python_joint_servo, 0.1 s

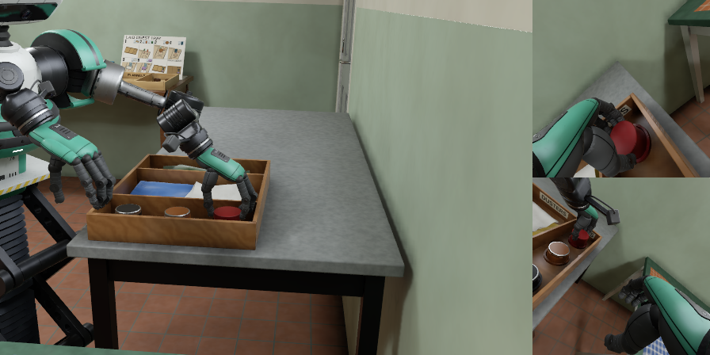R joints 104 74 -87 138 70 -68 50, 421 -160 990, 1 1 -100, 94 33 1, 63, tips 15 8 125, 21 86 126, 3 86 125, -12 86 122, -27 88 109. L joints 72 34 -68 104 32 -94 75, 564 104 897, 2 3 -100, -96 -29 -3, 52, tips 15 -13 124, 21 -80 125, 5 -80 125, -13 -72 122, -27 -75 110. Torso joints 226. Base. Camera 1070 -822 1325, -39 86 -32, 91 42 3
right.servo_j([1.816, 1.289, -1.520, 2.416, 1.213, -1.195, 0.872])
right.gripper.move(0.063)
right.move_thumb(0.015, 0.008, 0.125)
right.move_index(0.021, 0.086, 0.126)
right.move_middle(0.003, 0.086, 0.125)
right.move_ring(-0.012, 0.086, 0.122)
right.move_little(-0.027, 0.088, 0.109)
left.servo_j([1.250, 0.591, -1.184, 1.811, 0.551, -1.633, 1.314])
left.gripper.move(0.052)
left.move_thumb(0.015, -0.013, 0.124)
left.move_index(0.021, -0.080, 0.125)
left.move_middle(0.005, -0.080, 0.125)
left.move_ring(-0.013, -0.072, 0.122)
left.move_little(-0.027, -0.075, 0.110)
torso.move(0.226)
base.move(0.000, 0.000, 0.000)

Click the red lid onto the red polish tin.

right.servo_j([1.816, 1.287, -1.519, 2.413, 1.214, -1.195, 0.871])
right.move_thumb(0.015, 0.007, 0.125)
right.move_ring(-0.012, 0.085, 0.122)
right.move_little(-0.027, 0.087, 0.109)
left.servo_j([1.244, 0.591, -1.189, 1.807, 0.546, -1.626, 1.316])
left.gripper.move(0.037)
left.move_thumb(0.018, -0.044, 0.117)
left.move_index(0.020, -0.062, 0.122)
left.move_middle(0.005, -0.069, 0.123)
left.move_ring(-0.012, -0.071, 0.121)
base.move(0.000, 0.000, -0.001)
